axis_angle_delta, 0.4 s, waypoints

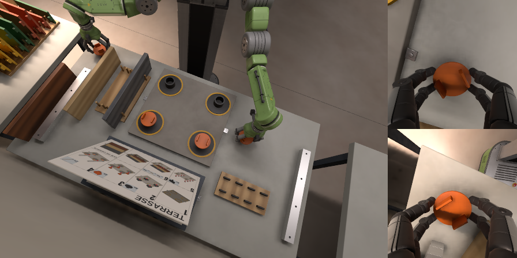R 193 -541 838, -1 0 -100, -17 99 0, 63, tips 19 -39 146, 18 39 147, -18 40 146, -18 -40 147. L 586 317 838, 0 1 -100, -16 99 1, 62, tips 19 39 147, 18 -40 147, -18 -40 147, -18 39 147. Base. Camera 891 44 1691, -34 1 -94, -14 99 6

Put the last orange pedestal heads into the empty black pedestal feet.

right position: 0.0 0.0 1.5; gripper: 4.6; thumb: 0.0 1.3 -0.2; index: 0.0 -1.8 -0.3; middle: 0.0 -1.9 -0.3; ring: 0.0 1.8 -0.3
left position: 0.0 0.0 1.5; gripper: 4.6; thumb: 0.0 -1.2 -0.2; index: 0.0 1.9 -0.3; middle: 0.0 1.8 -0.3; ring: 0.0 -1.8 -0.3
base: 0.0 0.0 0.0
